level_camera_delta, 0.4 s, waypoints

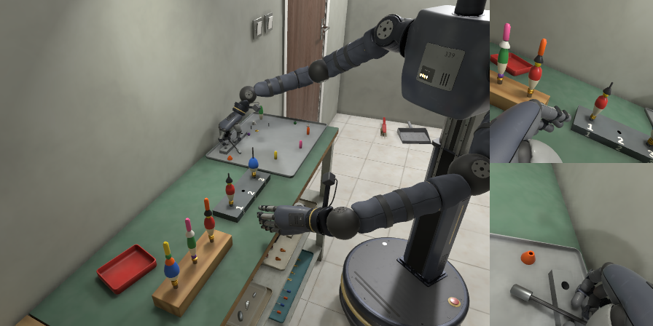R -97 741 1311, 1 100 -9, -88 -4 -48, 9, tips 17 30 106, 17 64 108, 6 44 74, -10 40 66, -22 39 60. L 72 644 763, -9 54 84, 100 4 8, 96, tips 15 12 123, 21 -106 124, 4 -106 125, -12 -107 122, -28 -104 102. Base. Camera 755, -3 54 84, 100 5 0

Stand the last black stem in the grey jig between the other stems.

R500501500500500500491t500505500i502490500m500500499r500500500l500500500 L500500500 B500500500
